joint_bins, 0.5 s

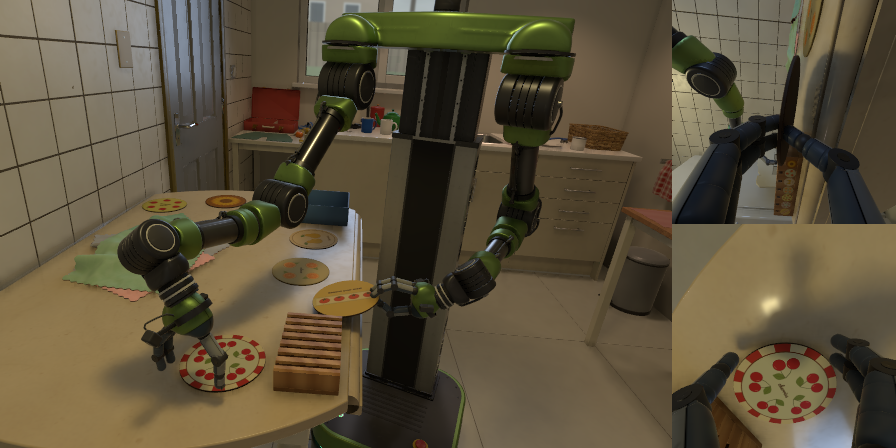R joints 8 41 58 40 -102 89, 692 -236 818, 0 -1 -100, 2 -100 1, 101, tips 0 -59 146, 12 58 146, -12 58 147. L joints -13 -37 121 47 -61 -72, 298 -21 824, 34 -94 0, 1 0 -100, 0, tips 0 6 143, 12 -9 146, -12 -9 146. Torso joints 547. Base. Camera 1146 203 1342, -86 -35 -36, -40 92 6

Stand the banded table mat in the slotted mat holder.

128 128 128 128 128 128 202 128 128 128 128 128 128 128 128 128 132 140 144 103 105 128 0 128 129 129 128 128 128 128 129 127 128 128 128 128
